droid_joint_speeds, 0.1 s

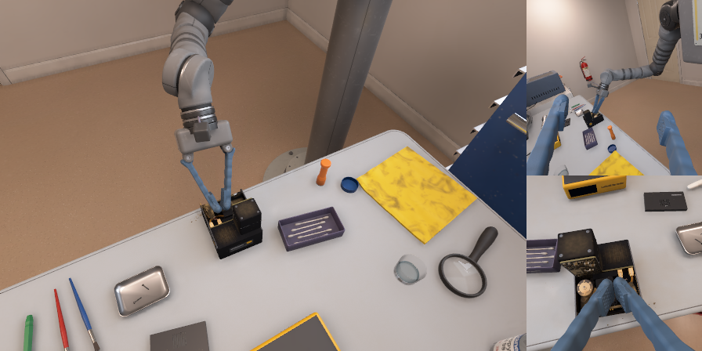R joints -7 40 13 106 -154 77 -36, 522 -476 59, 62 10 -78, 22 -97 5, 0. L joints 33 46 -24 102 -71 93 -121, 446 132 357, -22 -97 -7, -87 23 -43, 124. Camera 863 -466 585, -60 13 -79, 18 98 3

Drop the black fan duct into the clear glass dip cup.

[-0.01, 0.09, 0.02, 0.12, 0.00, 0.10, 0.09, 1.00, 0.00, 0.00, 0.00, 0.00, 0.00, 0.00, 0.00, 0.00]
